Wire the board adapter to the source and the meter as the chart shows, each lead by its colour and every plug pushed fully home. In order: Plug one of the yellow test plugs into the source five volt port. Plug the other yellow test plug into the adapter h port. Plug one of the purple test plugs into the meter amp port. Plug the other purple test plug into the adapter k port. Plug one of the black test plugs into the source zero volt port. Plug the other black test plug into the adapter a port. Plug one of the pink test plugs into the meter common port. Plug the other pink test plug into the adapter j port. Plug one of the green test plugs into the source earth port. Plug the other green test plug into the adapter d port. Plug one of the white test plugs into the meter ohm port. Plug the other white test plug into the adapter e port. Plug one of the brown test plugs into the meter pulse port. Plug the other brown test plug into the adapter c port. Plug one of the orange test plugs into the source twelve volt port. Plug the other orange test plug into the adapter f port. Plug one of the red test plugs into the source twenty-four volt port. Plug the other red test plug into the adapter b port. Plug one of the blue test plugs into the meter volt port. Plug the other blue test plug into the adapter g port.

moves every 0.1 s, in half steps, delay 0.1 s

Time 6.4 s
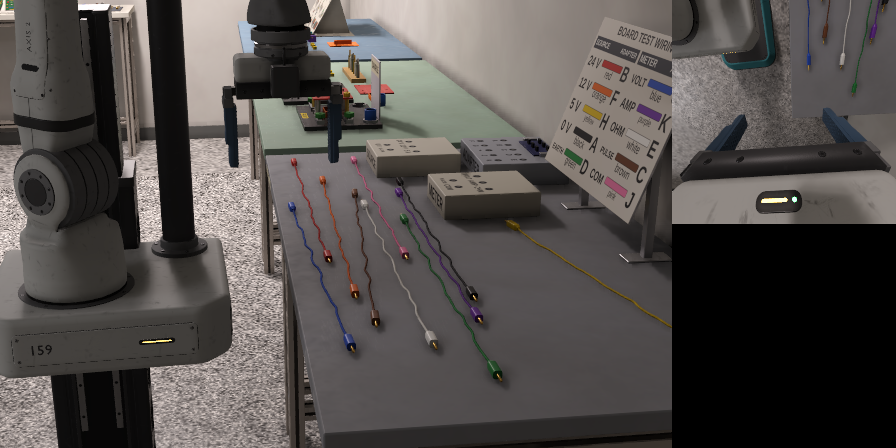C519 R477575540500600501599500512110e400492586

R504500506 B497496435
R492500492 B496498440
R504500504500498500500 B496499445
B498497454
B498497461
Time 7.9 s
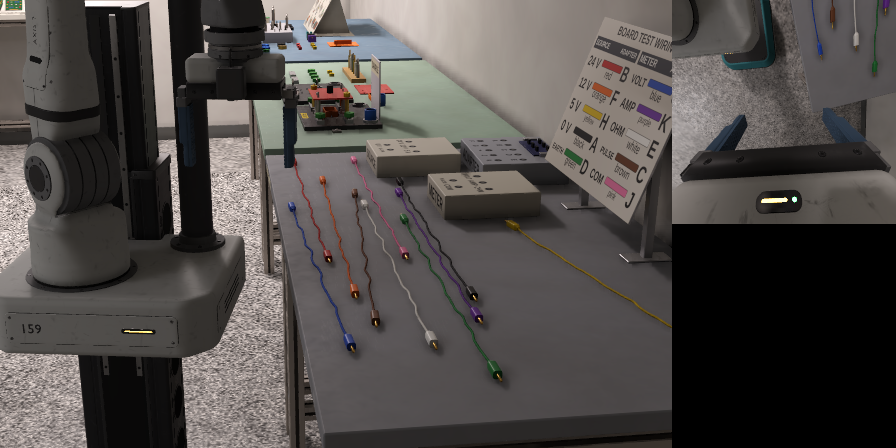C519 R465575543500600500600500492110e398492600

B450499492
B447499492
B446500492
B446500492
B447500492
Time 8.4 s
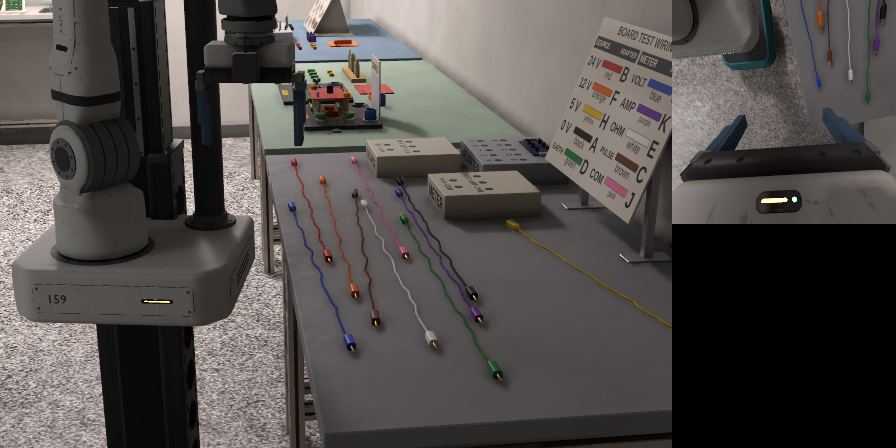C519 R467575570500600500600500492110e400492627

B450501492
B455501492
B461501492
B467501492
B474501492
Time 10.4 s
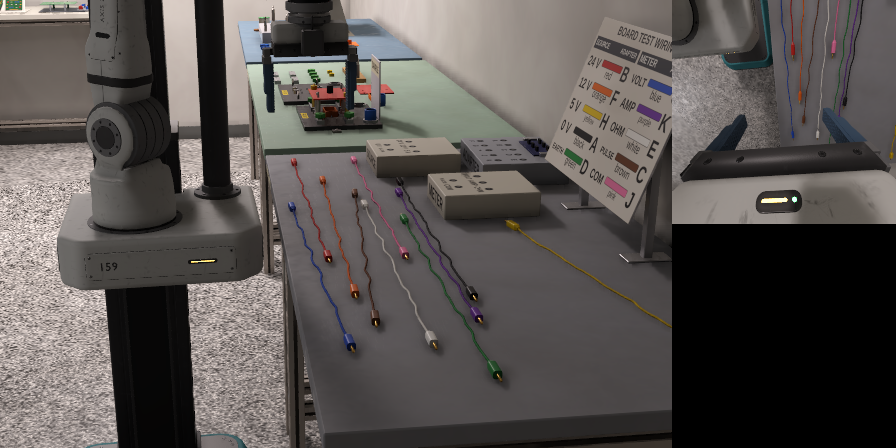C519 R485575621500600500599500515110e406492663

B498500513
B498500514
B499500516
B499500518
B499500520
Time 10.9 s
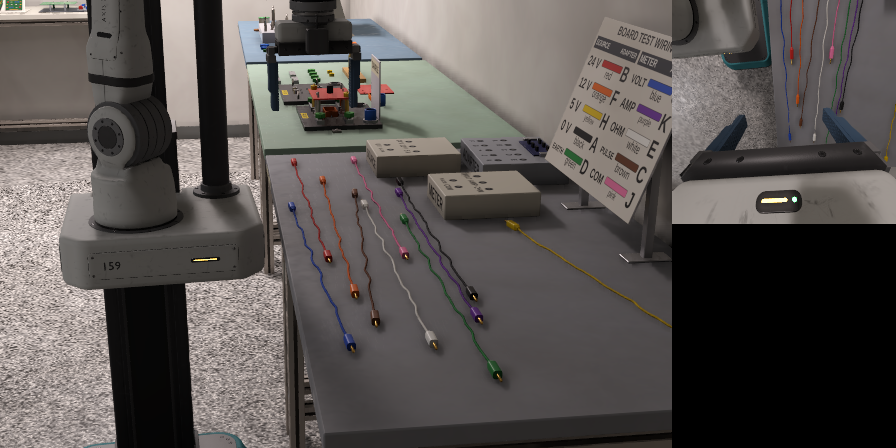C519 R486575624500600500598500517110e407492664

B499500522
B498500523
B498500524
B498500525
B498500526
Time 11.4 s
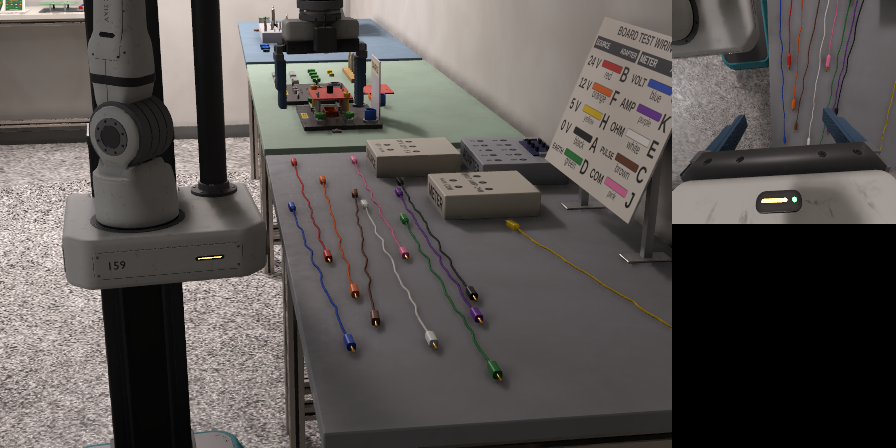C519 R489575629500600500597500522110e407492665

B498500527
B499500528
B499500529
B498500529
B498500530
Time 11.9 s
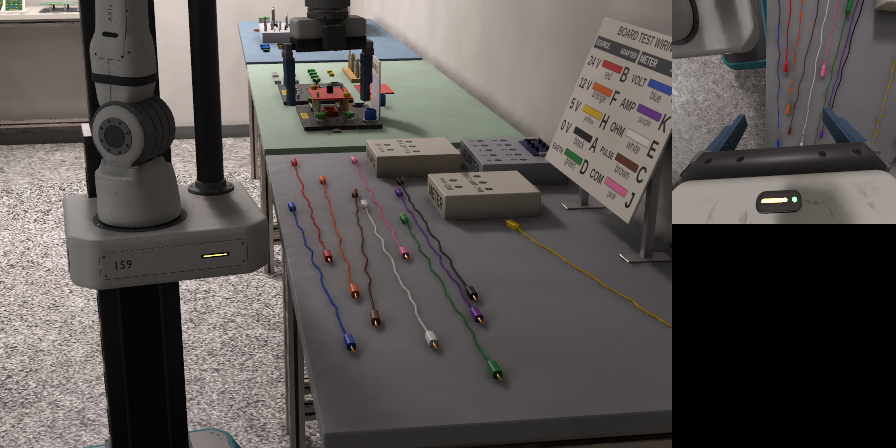C519 R492575635500600500596500528110e408492666

B498500530
B498500529
B498499529
B498500528
B499500528
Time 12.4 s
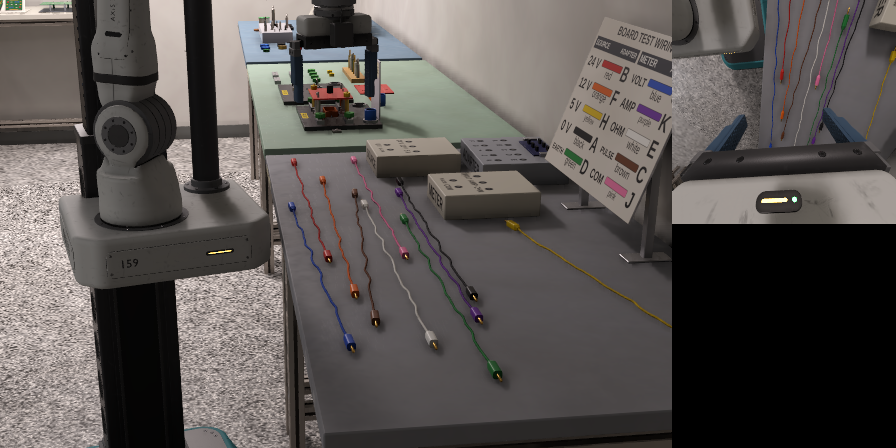C519 R494575642500600500594500534110e408492668

B499499527
B498499525
B498499523
B499500521
B499499520
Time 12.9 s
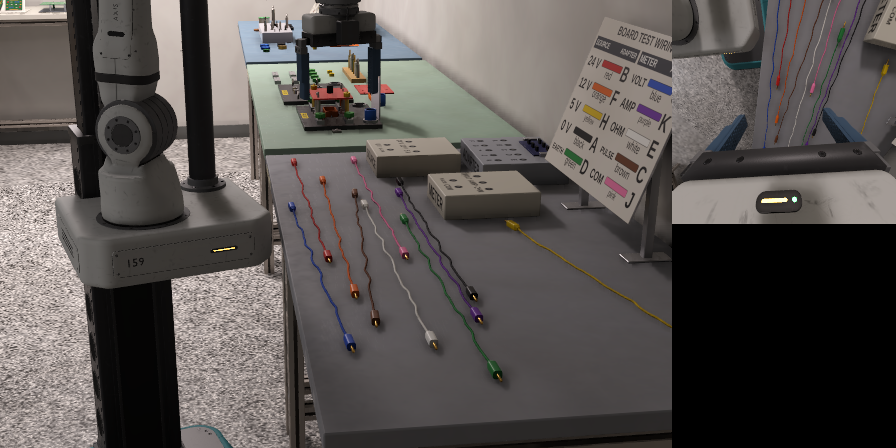C519 R496575648500600500592500540110e409492669

B499499518
B499499516
B499499514
B499499512
B500499510
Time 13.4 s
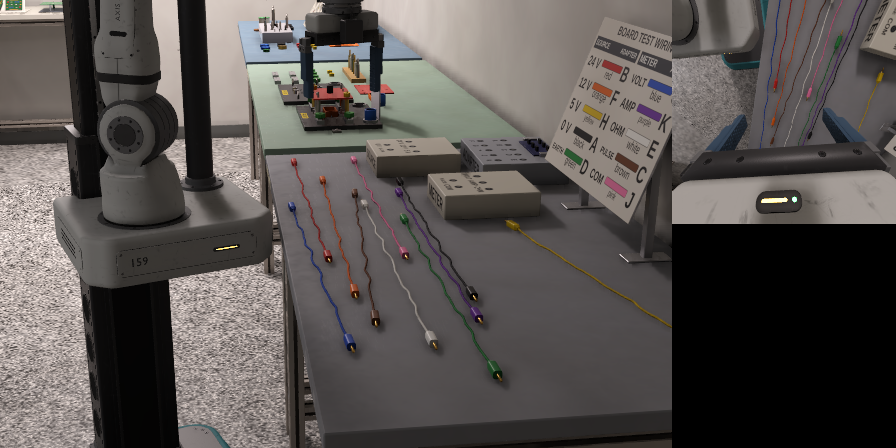C519 R497575652500600500590500543110e409492670

hold
hold
hold
hold
B500500500
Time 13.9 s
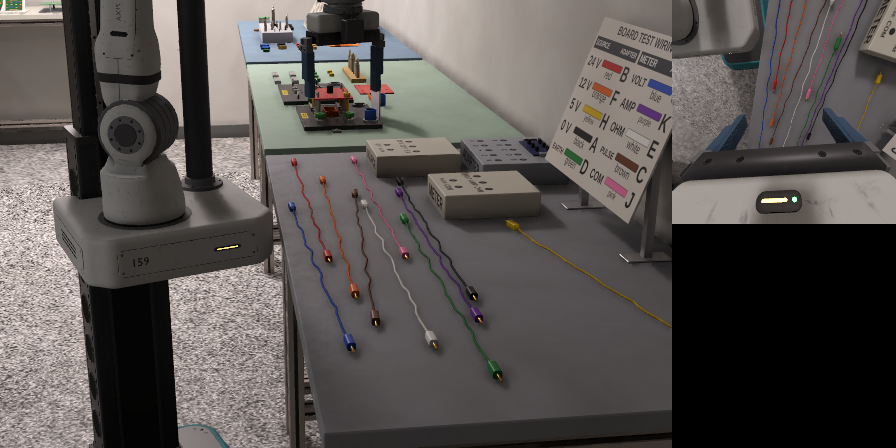C519 R497575652500600500590500544110e409492670

hold
hold
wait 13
B497500506
B490500520
B482499540
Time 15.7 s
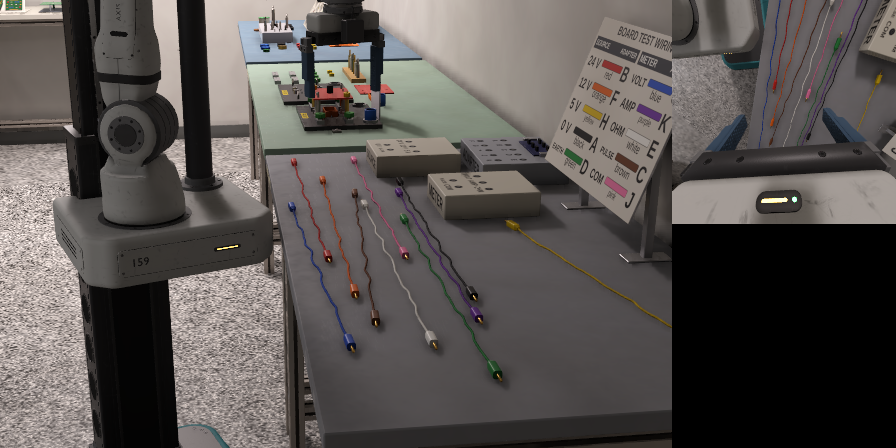C519 R497575653500600500590500544110e409492670

R498498506 B475500556
B471500568
R500500502 B473500576
B478500571
B486499558
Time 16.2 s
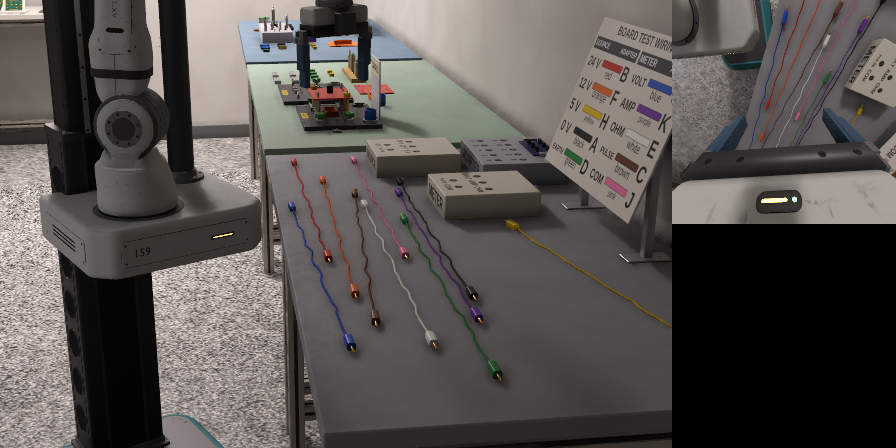C519 R493575678500600500583500556110e404492683

B493498537
R500500496 B499496526
B499495526
B498495535
B498496544
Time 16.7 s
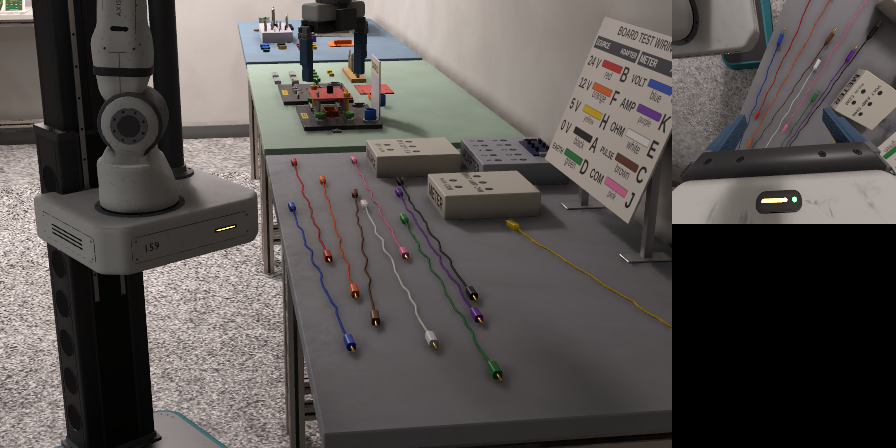C519 R494575691500600500577500564110e404492687

B498496554
B498496567
R498500502 B499496579
B499496591
B499496601
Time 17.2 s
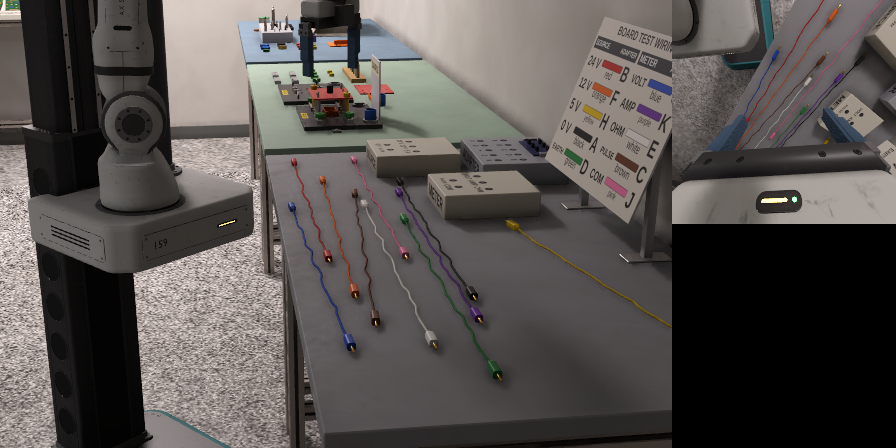C519 R492575706500600500567500574110e404492690

R498498502 B498496609
B500497615
B500496620
R498500498500498500500 B499495623
B501497623
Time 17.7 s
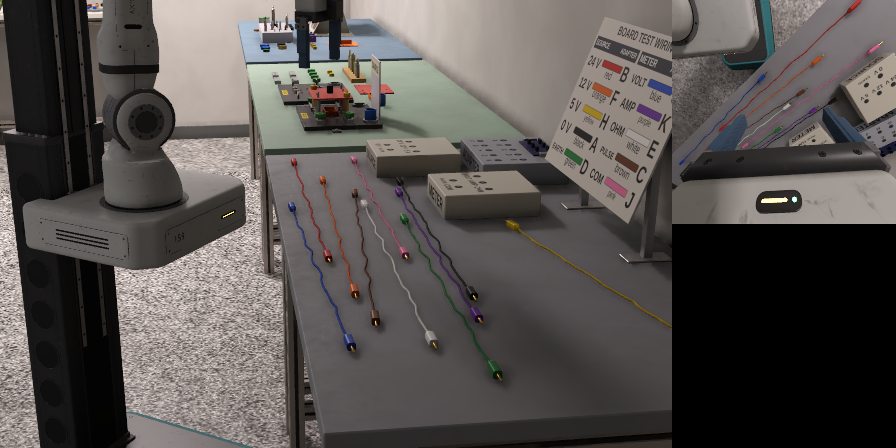C519 R485575734499600500546501589110e404492694

B501496622
B498492613
B501496603
B504498599
B501492585
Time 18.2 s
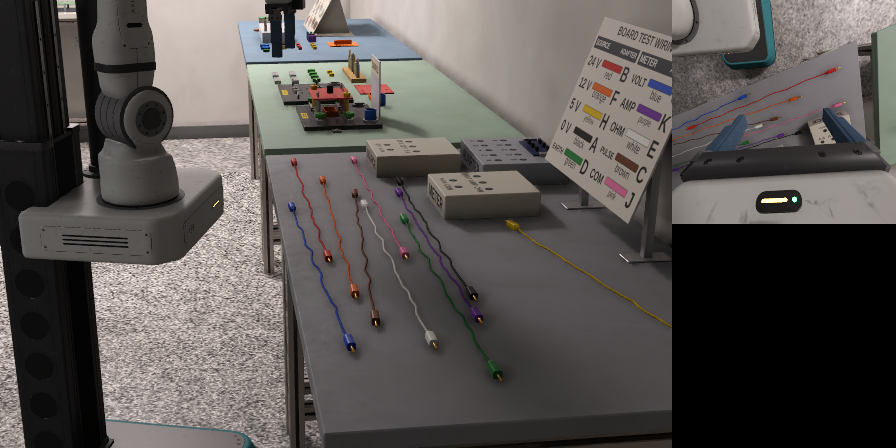C519 R467574762500600500514500599110e404492700

B501493579
B503495573
B500492562
R496496492 B499491551
B501493538
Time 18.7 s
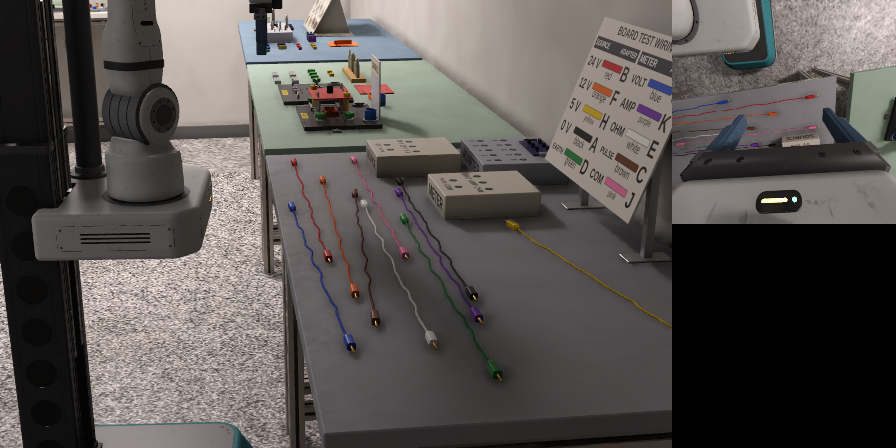C519 R454575778500600499494501600110e403492703

hold
R502500498500502500500
R498496494
hold
hold
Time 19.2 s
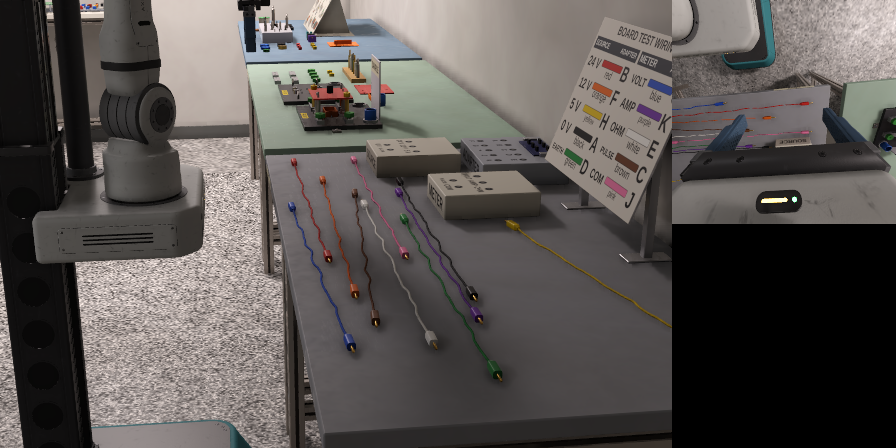C519 R449575781500600500489500599110e403492704

R502500498
hold
hold
R521508481500508504460 B500500500
R545516461500516508460
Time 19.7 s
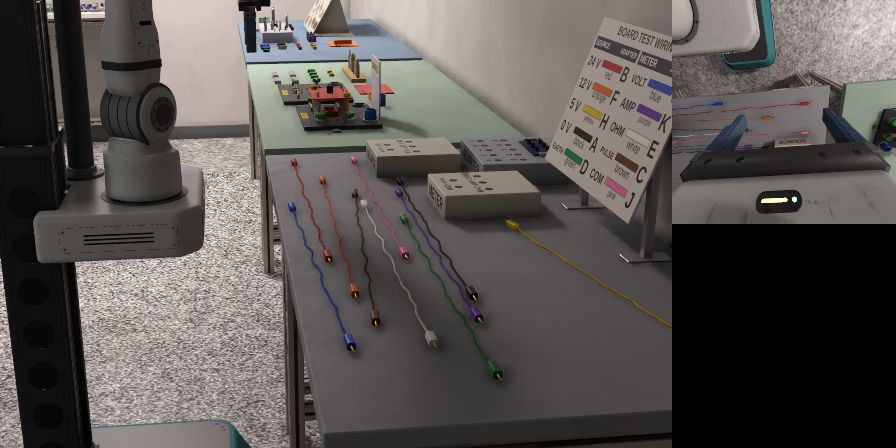C519 R449575781500600500489500599110e403492704

R564522444500522512460
R572526438500524512460
R578530434500526514460
R580530432500526514460
R580528432500526514460
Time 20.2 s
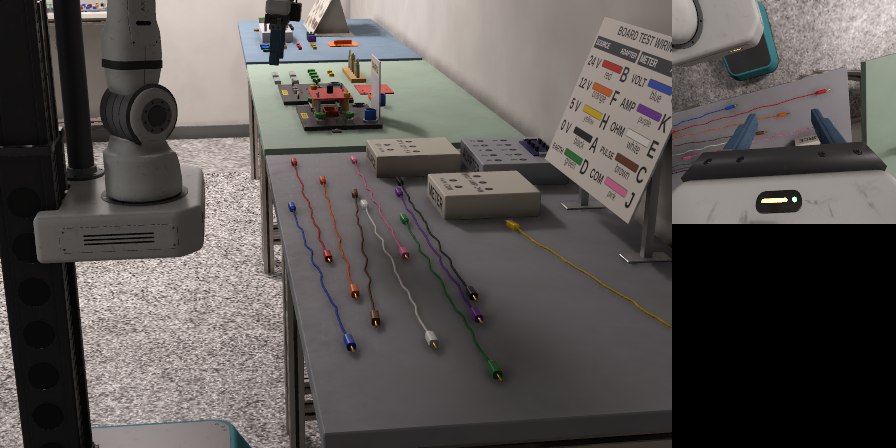C519 R465581767489599501509500600073e407492707

R578528432500528512460
R580528434502528512467
R580530434504526514500
R580528434504526514500
R580528434504528512500
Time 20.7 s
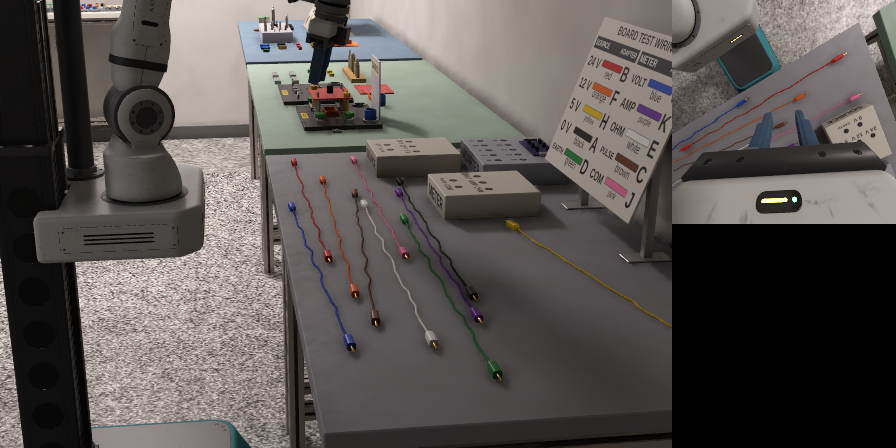C519 R487589750477597508533500594028e422494712

R580528434504528512500
R580530434506526512500
R580530436506526512500
R580528436506528510500
R580528436508528510500
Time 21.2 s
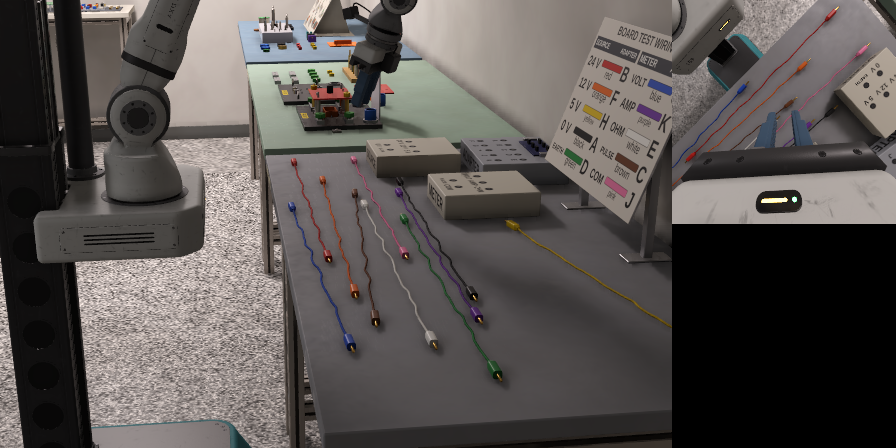C519 R508596732469593520556500583022e444501709

R582528436510526510500
R582528436510526510500
R582528438510528510500
R582528438510528508500
R582528438510526508500
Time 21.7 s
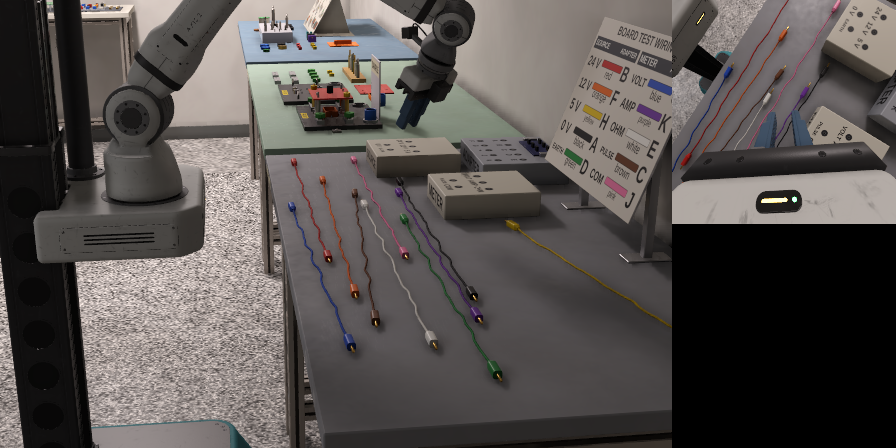C519 R531604715467587537575500566022e465514699

R582530438510526508500
R582532438512528506500
R582534438512528506500
R582534440514528506500
R582540442514528506500
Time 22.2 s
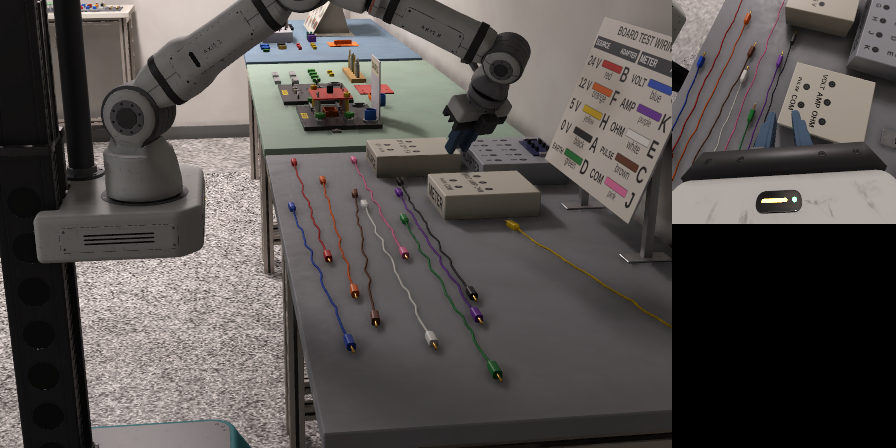C519 R553612699472580553589500546022e483535686

R582544444514528504500
R577550452512526502500
R567556462512524502500
R545558481510518502500
R522556497506512500500
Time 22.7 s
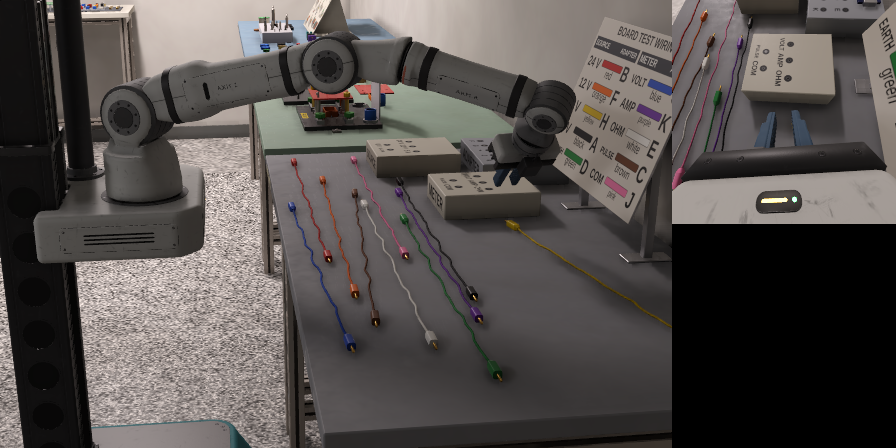C519 R574624685483572568597500523022e495570673

R508536506504506500500
hold
R502504500500502500500
hold
hold
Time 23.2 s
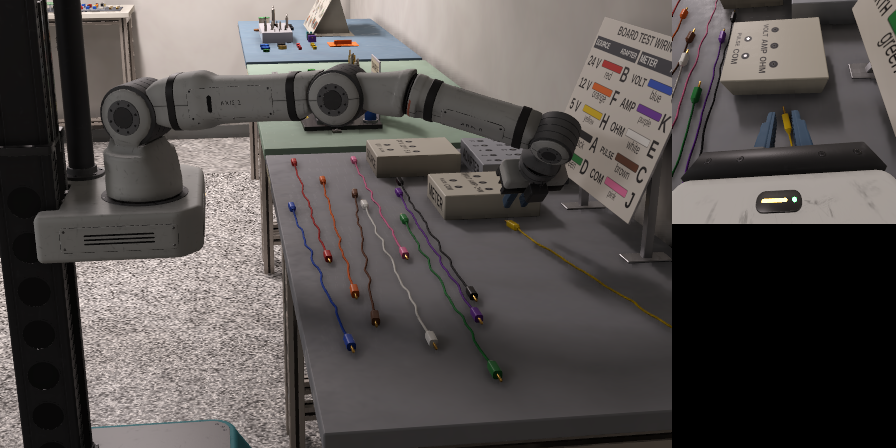C519 R577633685487569571598500518022e497579672

R500516504
R502530510
R502540510
R502542506
R500536504
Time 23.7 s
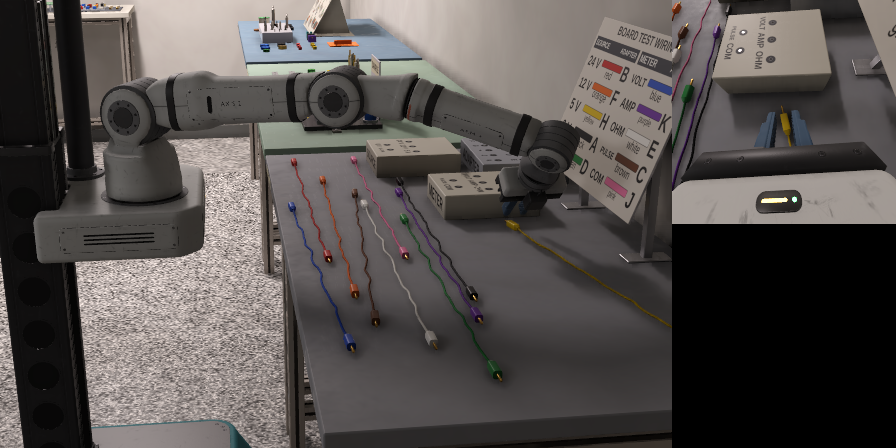C519 R577638686487569571598500518022e497581672

R500526502
R500512500
hold
hold
hold
hold
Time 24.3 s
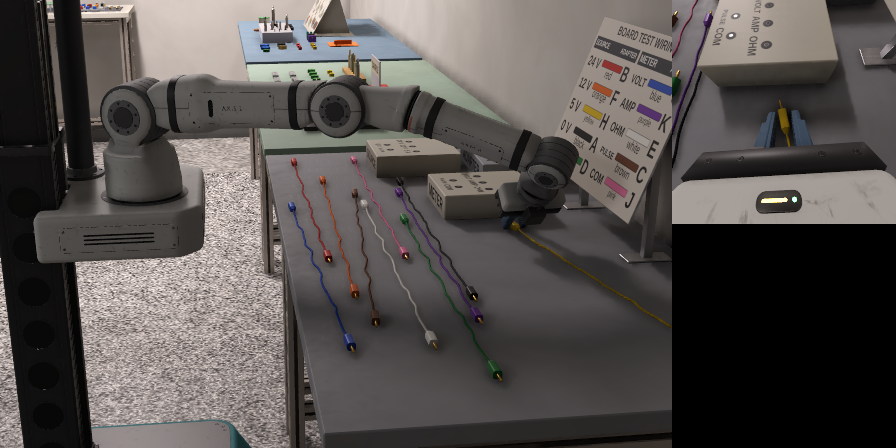C519 R577644687487569571598500518022e498584672

R500500500500500500479
hold
hold
hold
hold
hold
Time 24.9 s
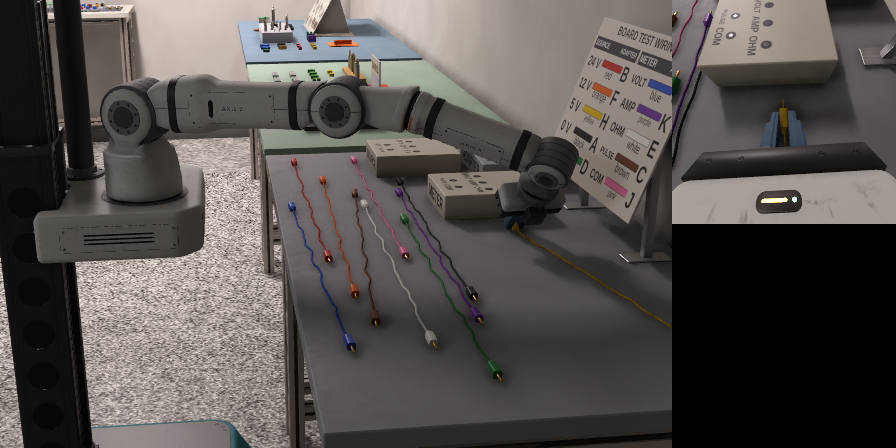C519 R577644687487569571598500518011e498584672

hold
hold
R498474500498496496500
R498448502494492490500
R496428506485486482500
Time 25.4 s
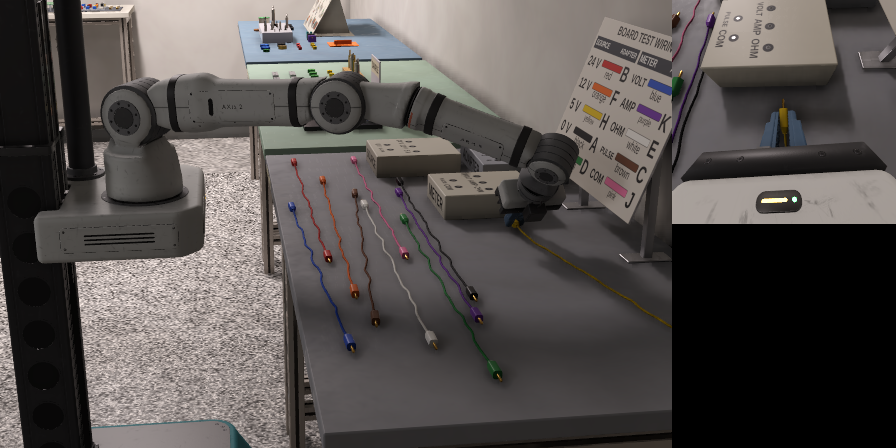C519 R577641687487570570598499519011e498583672

R494426512481482479500
R491424522481480477500
R487428532481480477500
R481434541479480475500
R479440549479478475500
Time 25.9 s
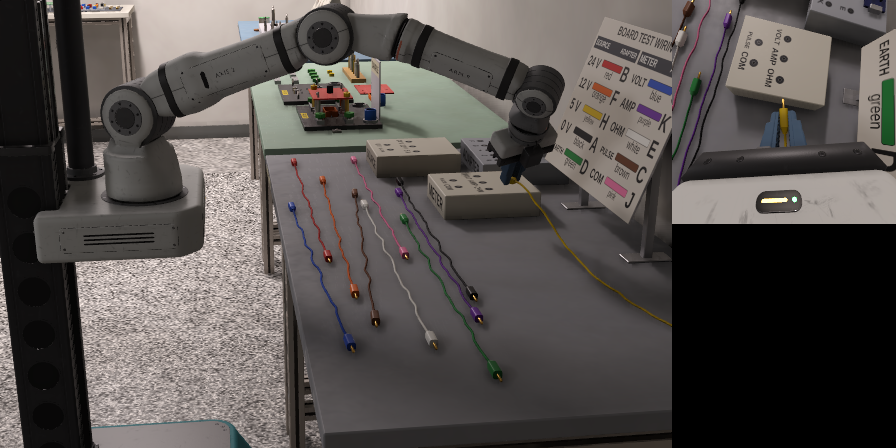C519 R575622692493583556591483537011e492554680

R478446555479478477500
R476454559479480477500
R474460563481480475500
R472462565481478475500
R474468567479478477500
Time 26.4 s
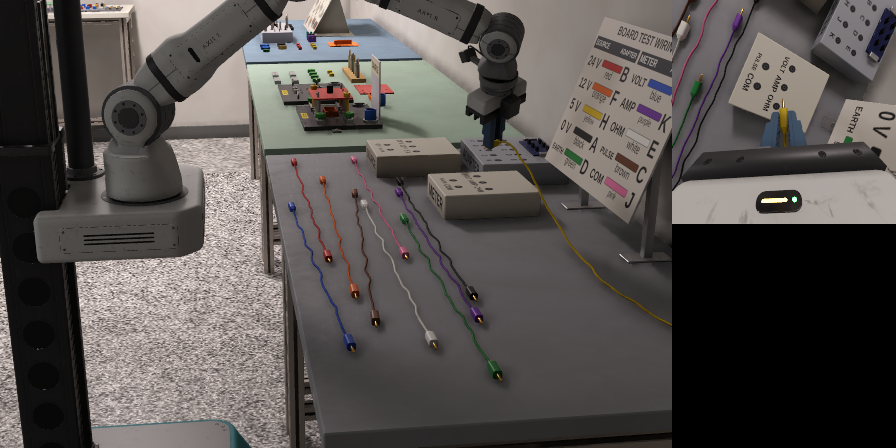C519 R568609708504592540577471558011e479528693

R474472569479480477500
R472476571481480477500
R472478571481480475500
R472480573481480475500
R472482573481478477500
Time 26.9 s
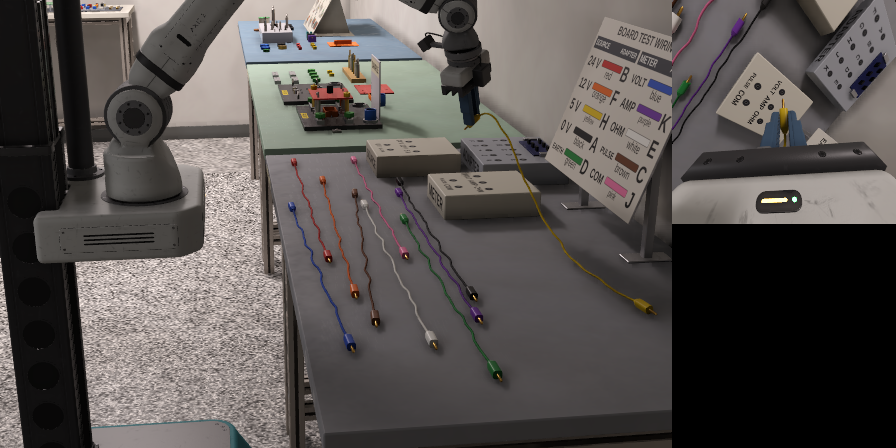C519 R561603726520595525557468576011e464513705

R472484573481478477500
R472486573481480477500
R470488575481480475500
R472490575481480475500
R472492575481480477500
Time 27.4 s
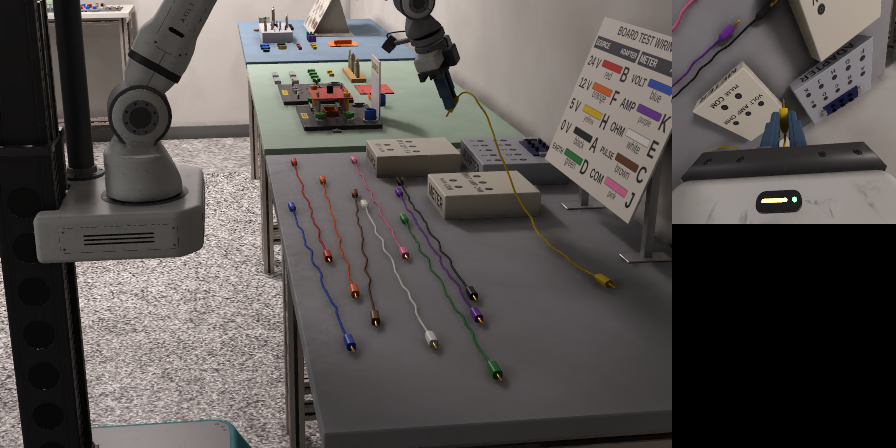C519 R553599746538592514533473590011e451505715

R472496577481480477500
R472502575479478475500
R472506575479478475500
R472514573481480477500
R472524571481480477500
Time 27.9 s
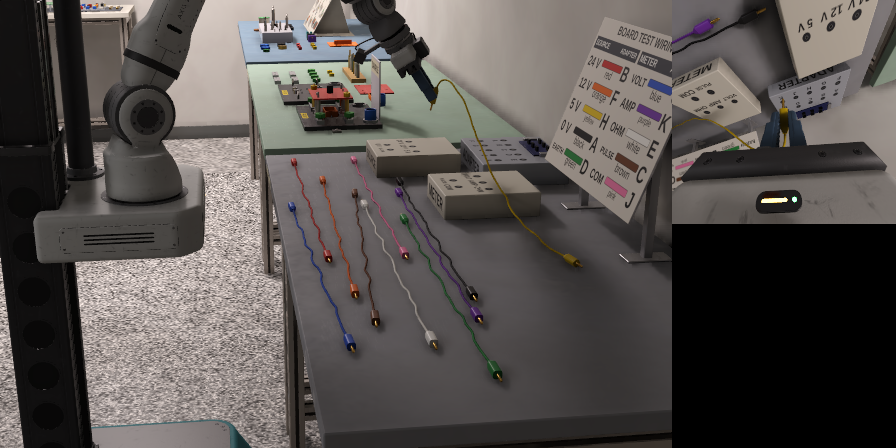C519 R546599766556583507510485598011e443503723

R476536563481480477500
R482548555483480476500
R485566542487484482500
R491580530492490490500
R495576518
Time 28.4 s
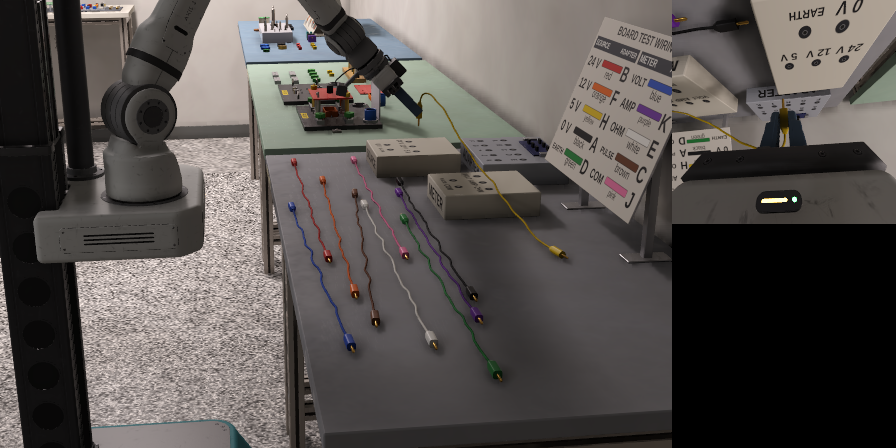C519 R540613780569572506492499600011e444506734

R494560512500498498500
R496530504
R498510500
hold
hold
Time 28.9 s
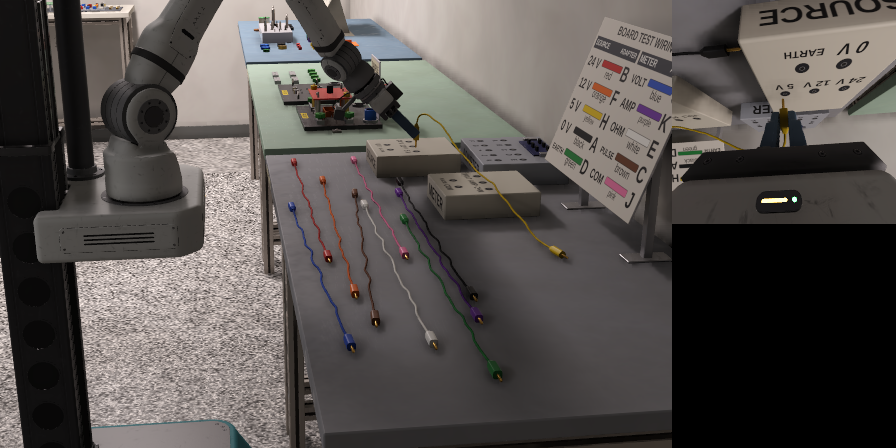C519 R539623783570571507491500600011e450512740

R502502504
R504506508
R504510506
R502508502
R500508500
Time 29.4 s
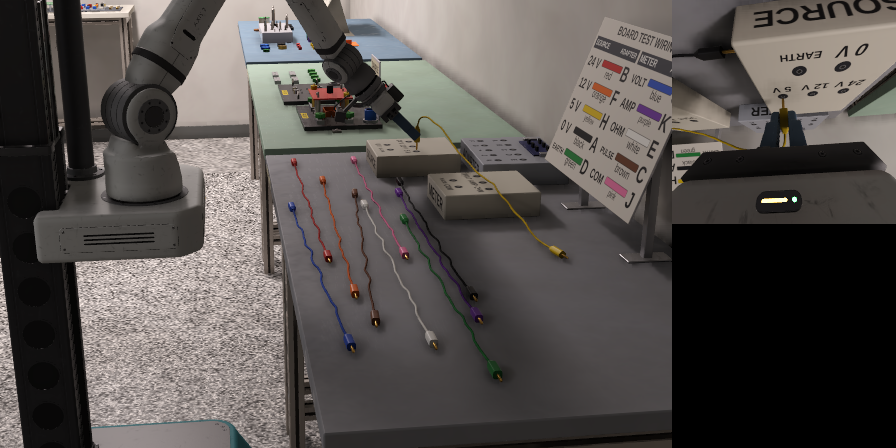C519 R540625784570571506491500600011e451513741

R498508500
R500510500
R500510500
hold
hold
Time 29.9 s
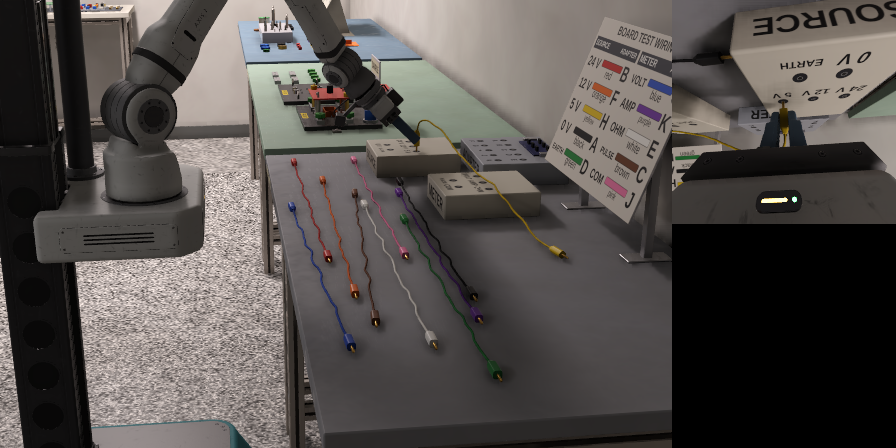C519 R540627784571571507491500600011e452514742

hold
R500512500
R500520500
R500526500
R500524500
R500528500
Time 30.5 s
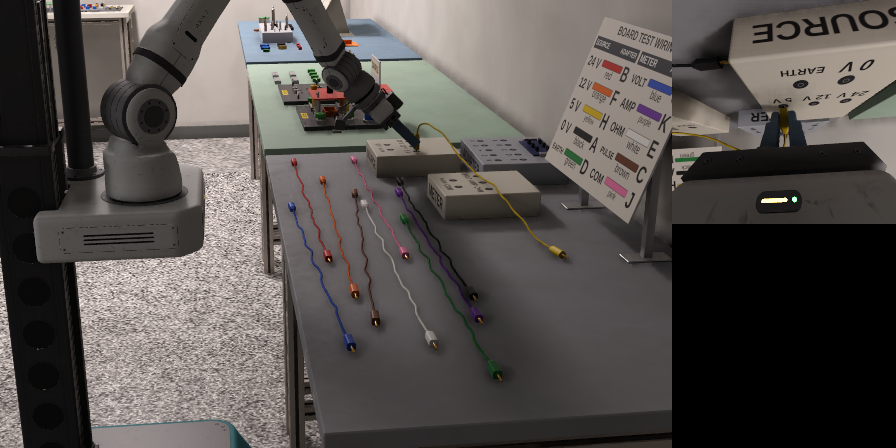C519 R540629784571570507491500600011e453515743

R500530500
hold
hold
R500514500
R500504500
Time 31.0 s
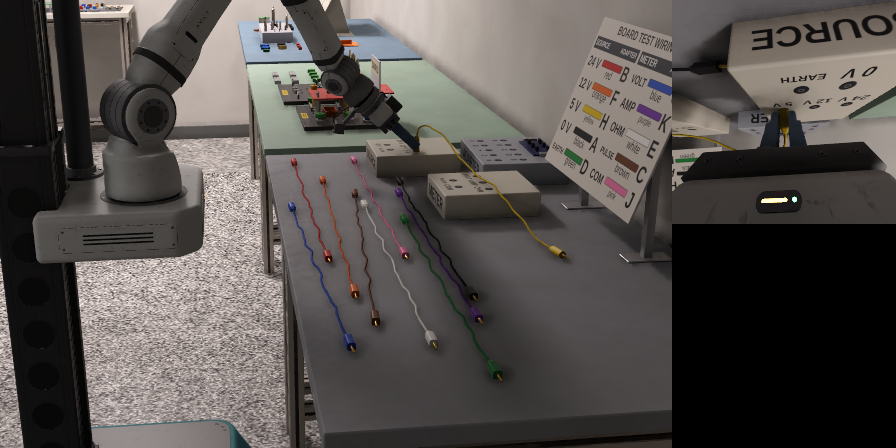C519 R540630784572569507491500600011e454516744

R500500500
R500496500
R500494500
hold
hold
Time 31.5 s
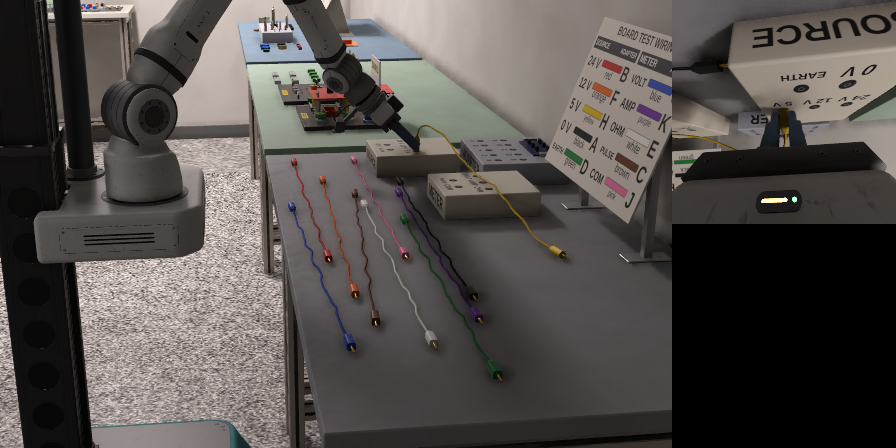C519 R540630784570571506491500600011e453516743

R500498498500502498510
R500500498500502498509
hold
hold
hold
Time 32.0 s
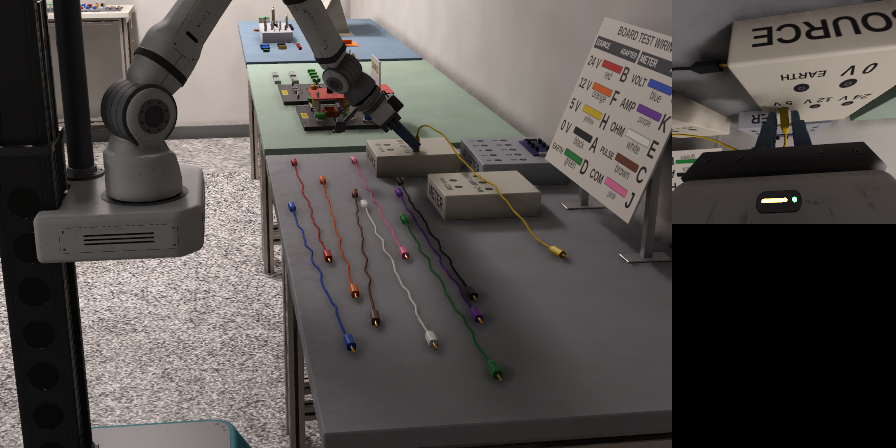C519 R540630784571570506492500600021e453516744

hold
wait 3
R494470500498498500500
R490438498494498500500
R488418494484494496500
R490420486472488495500
